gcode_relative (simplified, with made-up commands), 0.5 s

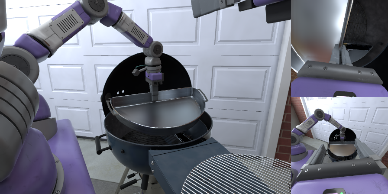R 380 -197 1099, 21 97 -9, 96 -19 20, 94. L 535 317 766, 1 0 -100, 17 99 0, 9. Camera 115 -429 1050, 43 85 -31, 89 -46 -3

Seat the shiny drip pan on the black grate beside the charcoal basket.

T2 G91 G1 X11.8 Y-3.0 Z0.3 A0.4 B-0.1 C-28.1 S0.4
